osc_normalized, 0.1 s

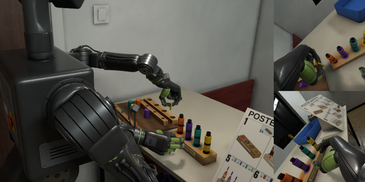R 505 35 844, 96 8 -28, 8 -100 0, 33, tips 15 23 124, 24 70 125, 6 71 125, -10 40 66, -22 39 59. L 566 157 914, 3 0 -100, -100 6 -3, 0, tips 18 -36 106, 20 -54 108, 6 -45 62, -10 -43 56, -22 -42 51. Base. Camera -148 -699 1405, 50 79 -36, 85 -53 2

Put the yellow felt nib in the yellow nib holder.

[0.000, 0.000, 0.000, 0.000, 0.000, 0.000, 0.32, 0.000, 0.000, 0.000, 0.000, 0.000, 0.000, 0.000, 0.000, 0.000, 0.000, 0.000, 0.000, 0.000, 0.000, 0.000, 0.020, -0.147, 0.010, 0.002, -0.008, -0.003, 0.99, 0.000, 0.000, 0.000, 0.000, 0.000, 0.000, 0.000, 0.000, 0.000, 0.000, 0.000, 0.000, 0.000, 0.000, 0.000, 0.000, 0.000, 0.000]
